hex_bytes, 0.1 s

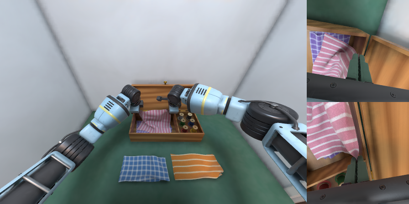R 116 468 503, 1 91 41, 0 -41 91, 2. L -101 465 505, 3 91 41, 1 -41 91, 2. Base. Head 0 38. Camera 609, 0 62 79, 100 0 0

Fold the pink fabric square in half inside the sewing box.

7FD7D57887EF7FA803FFF8017D97877F87C97F6FFF800800800800800
